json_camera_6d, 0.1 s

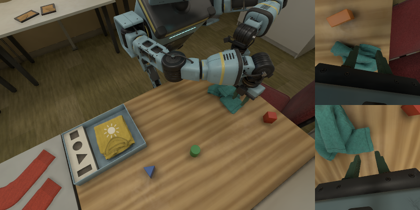R 381 -25 733, 6 56 83, 57 66 -49, 37. L 386 -189 843, 6 55 83, 98 -18 5, 43. Base. Camera 1456, -6 -56 -83
{"right": {"position": [0.381, -0.025, 0.733], "rotation": [0.816, -0.507, 0.277, 0.575, 0.659, -0.486], "gripper": 0.037}, "left": {"position": [0.386, -0.189, 0.843], "rotation": [-0.177, -0.812, 0.556, 0.982, -0.181, 0.048], "gripper": 0.043}, "base": [0.000, 0.000, 0.000]}

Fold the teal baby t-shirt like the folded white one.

{"right": {"position": [0.381, -0.023, 0.735], "rotation": [0.816, -0.508, 0.276, 0.574, 0.658, -0.487], "gripper": 0.037}, "left": {"position": [0.387, -0.187, 0.846], "rotation": [-0.175, -0.808, 0.562, 0.982, -0.181, 0.046], "gripper": 0.044}, "base": [0.000, 0.000, 0.000]}
